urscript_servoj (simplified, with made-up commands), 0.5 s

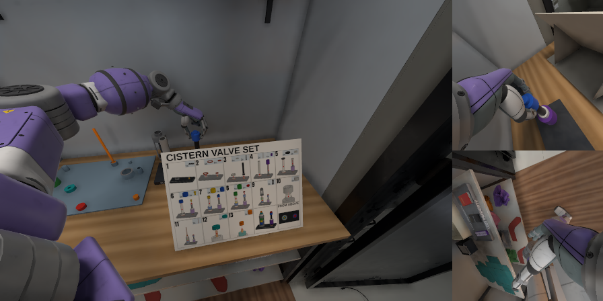R joints -22 30 -10 103 -100 42 -117, 140 -108 677, 11 99 -12, 17 -14 -97, 96, tips 15 -12 123, 21 106 124, 4 106 125, -13 107 122. L joints 127 75 -106 72 124 -65 -56, 514 454 1016, -1 0 -100, -72 70 1, 27, tips 16 -25 124, 24 -68 126, 6 -66 125, -10 -42 56. Torso joints 443. Base. Head 35 37. Camera 152 49 1341, 65 45 -61, 57 -82 0
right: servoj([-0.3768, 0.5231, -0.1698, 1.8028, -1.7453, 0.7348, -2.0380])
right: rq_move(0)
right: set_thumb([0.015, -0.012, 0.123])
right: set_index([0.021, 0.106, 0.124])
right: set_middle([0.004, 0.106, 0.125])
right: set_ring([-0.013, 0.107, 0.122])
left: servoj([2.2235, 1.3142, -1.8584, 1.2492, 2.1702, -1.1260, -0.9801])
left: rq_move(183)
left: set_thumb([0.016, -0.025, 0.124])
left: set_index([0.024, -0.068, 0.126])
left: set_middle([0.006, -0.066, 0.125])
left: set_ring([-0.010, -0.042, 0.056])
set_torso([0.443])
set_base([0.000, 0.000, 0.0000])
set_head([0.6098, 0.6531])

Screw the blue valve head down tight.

right: servoj([-0.3792, 0.5262, -0.1668, 1.8143, -1.7487, 0.7349, -2.0305])
left: servoj([2.2465, 1.2214, -1.9231, 1.0858, 2.3201, -1.2728, -1.2753])
left: rq_move(221)
left: set_thumb([0.015, -0.047, 0.117])
left: set_index([0.022, -0.056, 0.123])
left: set_middle([0.006, -0.056, 0.121])
left: set_ring([-0.010, -0.043, 0.055])
set_torso([0.441])
set_base([0.000, 0.000, 0.0002])
